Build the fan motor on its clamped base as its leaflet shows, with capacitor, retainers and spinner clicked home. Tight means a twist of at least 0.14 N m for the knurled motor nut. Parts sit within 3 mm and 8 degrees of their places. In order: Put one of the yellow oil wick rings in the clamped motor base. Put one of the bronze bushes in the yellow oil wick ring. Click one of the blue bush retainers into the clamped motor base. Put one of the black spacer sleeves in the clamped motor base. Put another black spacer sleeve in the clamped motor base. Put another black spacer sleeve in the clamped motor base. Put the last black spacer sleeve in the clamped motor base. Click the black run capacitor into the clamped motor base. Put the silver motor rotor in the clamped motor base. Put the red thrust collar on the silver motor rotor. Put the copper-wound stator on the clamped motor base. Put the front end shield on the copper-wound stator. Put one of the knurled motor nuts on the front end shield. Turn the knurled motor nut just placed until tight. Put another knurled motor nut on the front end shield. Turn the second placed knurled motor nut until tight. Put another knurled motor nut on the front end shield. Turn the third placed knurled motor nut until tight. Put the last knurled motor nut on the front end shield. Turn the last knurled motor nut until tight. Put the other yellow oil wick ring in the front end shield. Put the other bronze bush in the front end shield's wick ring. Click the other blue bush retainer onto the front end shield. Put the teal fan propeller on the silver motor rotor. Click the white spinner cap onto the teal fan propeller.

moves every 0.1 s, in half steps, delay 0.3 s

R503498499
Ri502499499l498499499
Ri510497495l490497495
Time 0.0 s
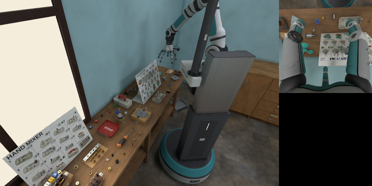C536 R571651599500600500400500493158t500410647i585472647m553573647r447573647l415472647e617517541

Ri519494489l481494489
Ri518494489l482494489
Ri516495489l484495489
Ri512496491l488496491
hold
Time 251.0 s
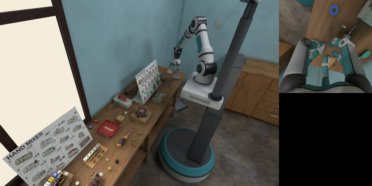C536 R604700633500600500449500586039t500473647i526491646m516523647r484522647l473491646e617562565

Rt500505500i496502500m497496500r503496500l505501500
Rt500505500i495502500m497496500r503495500l505501500
Rt500505500i495501500m497496500r503495500l505501500
Rt500505500i495501500m497496500r503495500l505502500
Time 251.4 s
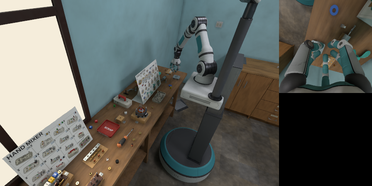C536 R604700633500600500449500586027t500480647i522493647m513518647r487518647l478493647e617562565

Rt500506500i495501500m497496500r504495500l505502500
Rt500506500i495502500m497495500r504495500l505502500
Rt500506500i495502500m497495500r504495500l505502500
Rt500506500i495502500m496495500r504495500l505502500
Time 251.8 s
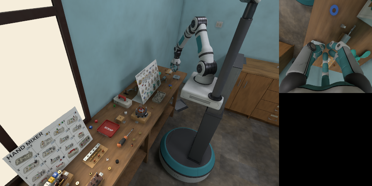C536 R604700633500600500449500586015t500486647i517495647m510514647r491512647l483494647e617562565

Rt500506499i494502499m496495499r505493501l506502499
R505502504500496500500t500496499i499500499m500501499r500500499l501500499
R516510516500486500500t500491499i503498499m502504499r496505497l497499499
R524518527500472500500t500488499i507497498m504507498r492511498l494498498
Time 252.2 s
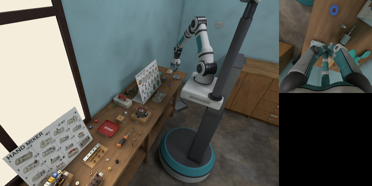C536 R604700633500600500449500586004t500492648i513496648m507510648r494508649l487496648e617562565

R531522538502460501500t500488499i509497499m506508499r492511498l491497499
R534526541502452501500t500489500i511496500m507509500r493511499l489496500
R536528542500450500500t500489500i511496500m507510500r493509499l488496500
R533526539500454500500t500489500i512496500m507510500r493510500l488496500
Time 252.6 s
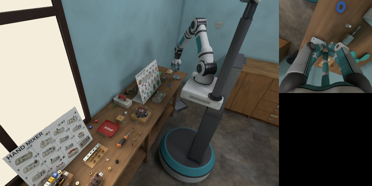C536 R607703637500600500436500577018t500482647i516495646m510513646r490513648l484495646e619565568

R528520535503466499500t500489500i512496500m507510500r493510500l489496500
R519514524503478499500t500489500i512496500m507510500r493510500l489496500
Rt500489500i511497500m507510500r493510500l489496500
R503498499t500489500i511497500m507510500r493510500l488497500
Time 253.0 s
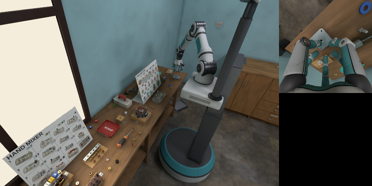C536 R615709647500600500413500550046t500468646i529490646m518525646r482525646l471490646e622573576

R501496498t500489500i511497500m507510500r493509500l488497500
Rt500489500i511496500m507510500r493509500l489497500
Rt500489500i511496500m507509500r493509500l489496500
Rt500493500
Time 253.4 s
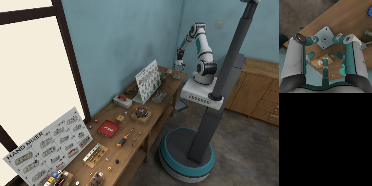C536 R616711649500600500410500544074t500454647i542486646m526536646r474537646l457486646e623575578

hold
hold
hold
R501500498
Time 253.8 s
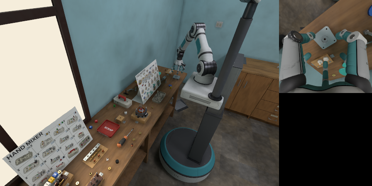C536 R617711649500600500410500544098t500443647i554482646m533546646r466546647l446482646e623575578

R501518496
R501536496
R501546498
R499548497
R499542496
R501532496
